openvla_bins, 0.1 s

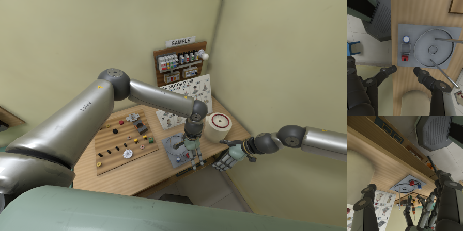R 244 202 637, -44 42 79, -36 72 -59, 126, tips 0 -75 145, 23 74 147, 0 74 147, -23 74 146. L 83 188 669, 1 65 76, -40 -70 59, 36, tips 0 28 145, 23 -102 130, 0 -26 146, -23 -99 132. Base. Head 7 51. Camera 1570, 0 -63 -78

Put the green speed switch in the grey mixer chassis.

128 128 128 128 128 128 255 128 128 128 128 128 128 128 128 128 128 128 128 119 116 119 128 131 131 74 128 128 128 128 128 128 128 128 128 128 128 128 128 128 128 128 128
